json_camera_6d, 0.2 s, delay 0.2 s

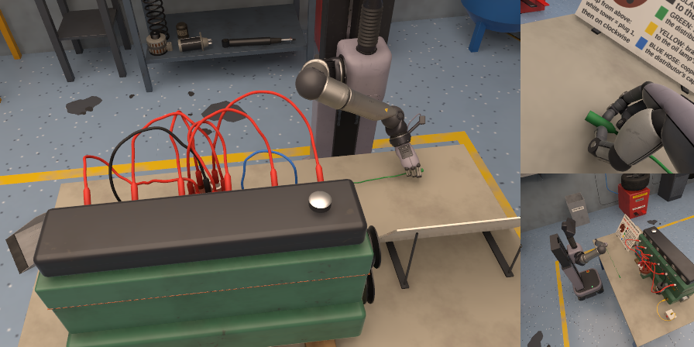R 495 0 1485, 40 61 69, 9 72 -69, 3, tips 15 27 90, 16 48 92, 5 37 56, -8 35 50. Base. Camera 1102, -4 -69 -72
{"arm": {"position": [0.495, 0.000, 1.485], "rotation": [0.913, -0.333, -0.235, 0.086, 0.721, -0.688], "gripper": 0.003, "thumb": [0.015, 0.027, 0.090], "index": [0.016, 0.048, 0.092], "middle": [0.005, 0.037, 0.056], "ring": [-0.008, 0.035, 0.050]}, "base": [0.000, 0.000, 0.000]}

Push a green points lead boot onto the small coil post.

{"arm": {"position": [0.485, -0.013, 1.447], "rotation": [0.909, -0.360, -0.210, 0.117, 0.703, -0.701], "gripper": 0.000, "thumb": [0.016, 0.033, 0.088], "index": [0.017, 0.042, 0.089], "middle": [0.005, 0.037, 0.055], "ring": [-0.008, 0.035, 0.048]}, "base": [0.000, 0.000, 0.000]}
